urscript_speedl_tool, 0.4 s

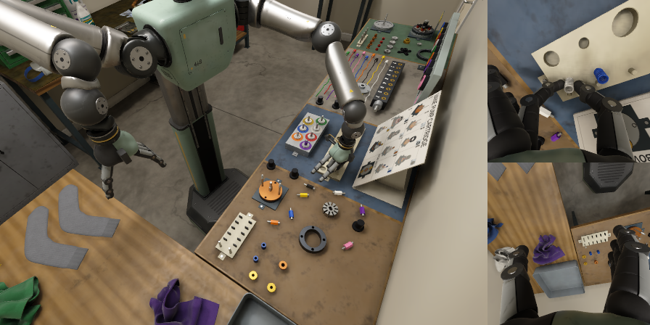R -322 522 383, 0 100 0, 68 0 73, 126, tips 0 -75 145, 23 74 147, 0 74 147, -23 74 147. L 340 874 640, -5 100 -2, 89 5 46, 11, tips 0 16 145, 23 -100 131, 0 -13 147, -23 -95 135. Base. Camera 1789, -5 78 62, 100 6 0

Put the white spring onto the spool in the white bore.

speedl(in_tool([0.000, 0.000, 0.000, 0.00, 0.00, 0.00]), a=5) # right
rq_move(0) # right
set_thumb([0.000, 0.000, 0.000]) # right
set_index([0.000, 0.000, 0.000]) # right
set_middle([0.000, 0.000, 0.000]) # right
set_ring([0.000, 0.000, 0.000]) # right
speedl(in_tool([0.032, 0.007, -0.056, 0.00, 0.00, 0.00]), a=5) # left
rq_move(255) # left
set_thumb([0.000, 0.000, 0.000]) # left
set_index([0.000, 0.007, 0.006]) # left
set_middle([0.000, 0.000, 0.000]) # left
set_ring([0.000, 0.001, 0.002]) # left
set_base([0.000, 0.000, 0.000])
